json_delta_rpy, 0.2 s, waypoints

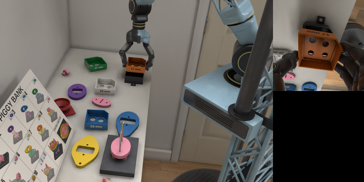R 554 123 96, -14 11 -99, -64 -77 0, 87, tips 0 -56 176, 30 58 178, 0 54 178, -30 50 178. Camera -437 1072 866, 59 -58 -56, -66 -75 7

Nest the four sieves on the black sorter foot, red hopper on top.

{"arm": {"position": {"x": -5.6, "y": -0.3, "z": -8.0}, "rotation": {"roll": -0.1, "pitch": -0.1, "yaw": 0.2}, "grip": 0.48, "thumb": {"thumb_x": 0.0, "thumb_y": 22.7, "thumb_z": -2.7}, "index": {"index_x": 0.0, "index_y": -11.6, "index_z": 0.0}, "middle": {"middle_x": 0.0, "middle_y": -8.5, "middle_z": -0.1}, "ring": {"ring_x": 0.0, "ring_y": -16.4, "ring_z": -1.8}}}
